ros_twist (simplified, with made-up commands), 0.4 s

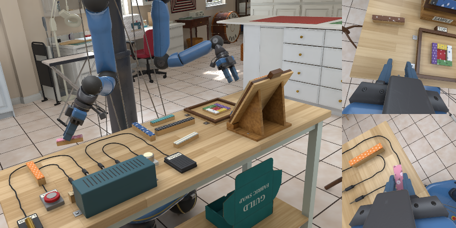R 226 -548 84, -29 -48 -83, -85 52 0, 23. L 429 336 110, 55 -14 -82, -25 -97 0, 37. Camera 1307 -1098 585, -64 68 -36, 74 66 -8

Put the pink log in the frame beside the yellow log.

right_twist: {linear: {x: 0.086, y: 0.113, z: 0.043}, angular: {x: 0.00, y: -0.02, z: 0.71}}
right_gripper: {position: 0.001}
left_twist: {linear: {x: 0.000, y: 0.000, z: 0.000}, angular: {x: 0.00, y: 0.00, z: 0.00}}
left_gripper: {position: 0.037}
